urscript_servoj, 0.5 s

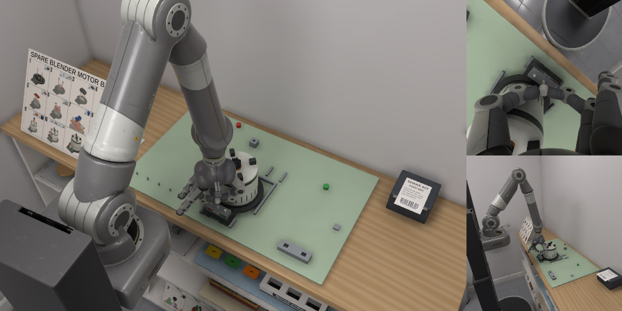R joints 8 33 -3 136 5 13 -142, 409 -68 88, -1 0 -100, -50 87 0, 12, tips 0 -20 157, 30 108 170, 0 15 159, -30 104 173. Torso joints 933. Base. Camera -338 -505 1197, 61 31 -73, 43 -90 -2
servoj([0.1327, 0.5723, -0.0599, 2.3786, 0.0908, 0.2283, -2.4796])
rq_move(235)
set_thumb([0.000, -0.020, 0.157])
set_index([0.030, 0.108, 0.170])
set_middle([0.000, 0.015, 0.159])
set_ring([-0.030, 0.104, 0.173])
set_torso([0.933])
set_base([0.000, 0.000, 0.0000])

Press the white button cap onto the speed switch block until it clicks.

servoj([0.1550, 0.6288, -0.0379, 2.3678, 0.1049, 0.1682, -2.4665])
rq_move(255)
set_thumb([0.000, -0.012, 0.153])
set_index([0.030, 0.107, 0.171])
set_middle([0.000, 0.001, 0.152])
set_ring([-0.030, 0.109, 0.169])
